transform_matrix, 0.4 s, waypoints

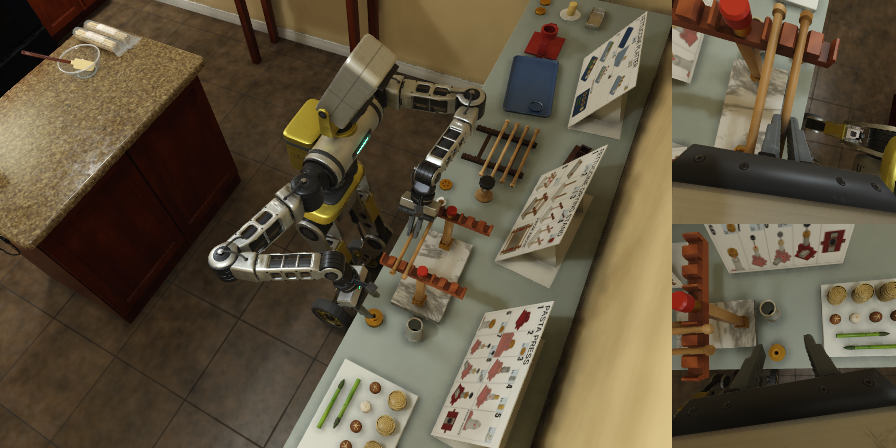R 338 -389 263, 45 8 -89, 17 -98 0, 55. L 335 -110 230, 1 -44 -90, -100 -3 0, 10. Base. Camera 633 -856 1572, -33 42 -84, 87 49 -10
right matrix: 0.876 0.173 0.450 0.338 0.152 -0.985 0.082 -0.389 0.458 -0.003 -0.889 0.263; gripper: 0.055
left matrix: 0.021 -1.000 0.013 0.335 -0.898 -0.025 -0.439 -0.110 0.439 -0.003 -0.899 0.230; gripper: 0.010
base: 0.000 0.000 0.000

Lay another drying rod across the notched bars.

left matrix: 0.021 -1.000 0.014 0.335 -0.902 -0.025 -0.431 -0.110 0.432 -0.004 -0.902 0.230; gripper: 0.023
